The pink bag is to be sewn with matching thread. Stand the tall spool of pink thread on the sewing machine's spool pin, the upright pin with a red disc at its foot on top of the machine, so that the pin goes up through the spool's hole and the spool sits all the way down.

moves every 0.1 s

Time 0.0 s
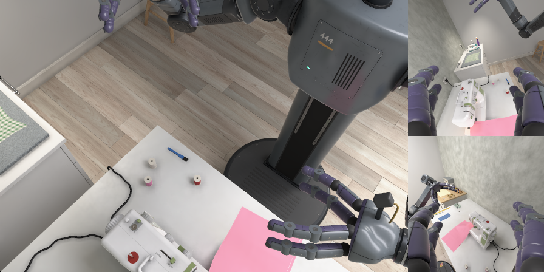C561 R476615383512531406401497486152t522413676i522587676m478587676r478413676e488693479 L546655299416528547555538575151t522588676i522412676m478412676r478588676e654716313

Rt500501500i500499500m500499500r500501500
R500503500t500509500i500491500m500491500r500509500
R498509499501501500500t500512500i500488500m500488500r500512500
R496519497t500511500i500489500m500489500r500511500
R495528496502502500500t500508499i500490499m500490499r500510499
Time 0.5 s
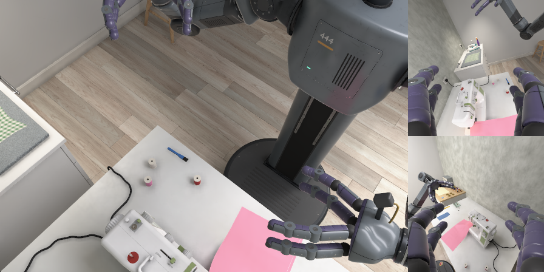C561 R475621382511532406401497487131t522425676i522575676m478575676r478425676e490697478 L546655299416528547555538575151t522588676i522412676m478412676r478588676e654716313

R494537496504503499500t500505500i500489500m500489500r500511500
R493545497505504499500t500505500i500489500m500489500r500511500
R493548497505505499500t500506500i500488500m500488500r500512500
R493549497506505499500t500508500i500489500m500489500r500511500
R493549497507505499500t500508500i500489500m500489500r500511500
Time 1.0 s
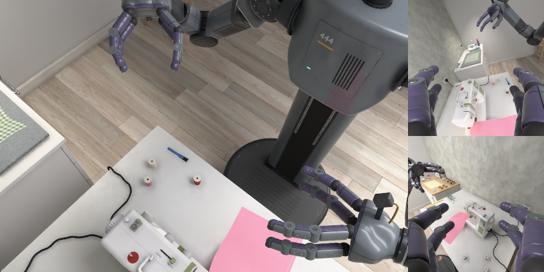C561 R471644380505539408400500495107t522434676i522559676m478559676r478441676e506710478 L545655299416528547555538575151t522588676i522412676m478412676r478588676e654716313

R494549497507505499500t500508500i500488500m500488500r500512500
R494549498507505499500t500509500i500488500m500488500r500512500
R494549498507506499500t500509500i500488500m500488500r500512500
R494549498508506499500t500509500i500488500m500488500r500512500
R495549498508506499500t500509500i500489500m500489500r500511500
